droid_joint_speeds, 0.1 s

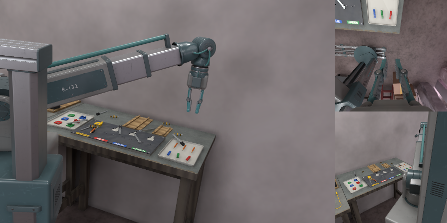R joints 75 108 97 97 0 -108 -56, 213 -599 294, -1 0 -100, -32 -95 0, 19. Torso joints 606. Base. Camera -797 -334 607, 94 -16 -31, -12 -98 13

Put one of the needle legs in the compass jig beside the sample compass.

[-0.35, 0.05, -0.049, -0.049, 0.04, -0.03, 0.56, 0.81, 0.000, 0.000, 0.000, 0.00]
